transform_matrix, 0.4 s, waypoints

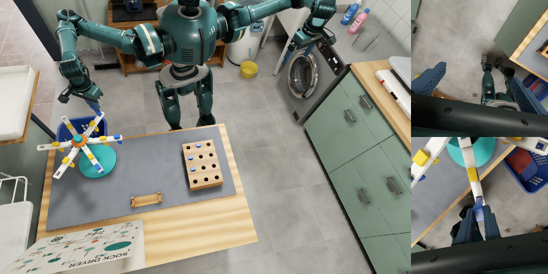R 150 -514 289, 0 0 -100, -74 -67 0, 15. L 414 301 463, 0 0 -100, 0 -100 0, 110. Base. Camera 847 -429 1070, -39 29 -87, 49 87 7
right matrix: 0.669 -0.743 0.002 0.150 -0.743 -0.669 0.002 -0.514 0.000 -0.003 -1.000 0.289; gripper: 0.015
left matrix: 1.000 0.000 0.000 0.414 0.000 -1.000 0.000 0.301 0.000 0.000 -1.000 0.463; gripper: 0.110
base: 0.000 0.000 0.000

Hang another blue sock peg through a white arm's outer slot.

right matrix: 0.669 -0.743 0.002 0.150 -0.743 -0.669 0.002 -0.514 0.000 -0.003 -1.000 0.260; gripper: 0.000
